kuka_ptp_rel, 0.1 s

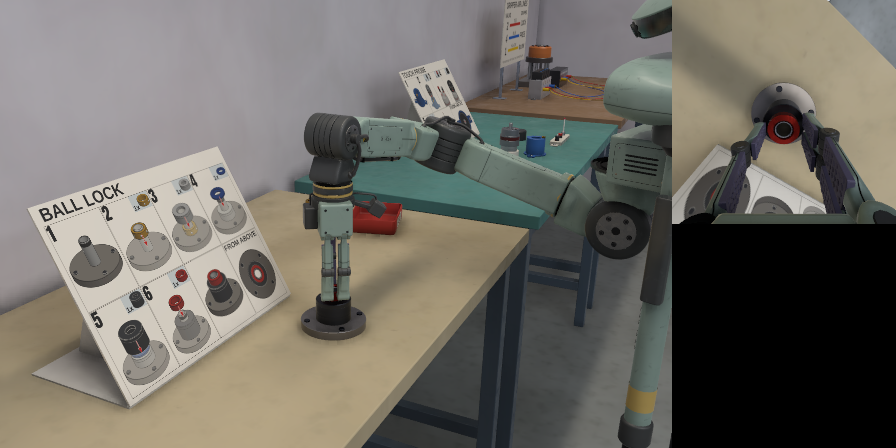R joints -12 106 -79 88 -74 101 -129, 512 454 939, 0 0 -100, -78 62 0, 46. Torso joints 580. Base. Camera -257 1260 1423, 65 -69 -32, -73 -69 0

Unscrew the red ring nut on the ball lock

PTP_REL {A1 0.16, A2 0.91, A3 -0.88, A4 0.06, A5 0.82, A6 -0.86, A7 11.59}
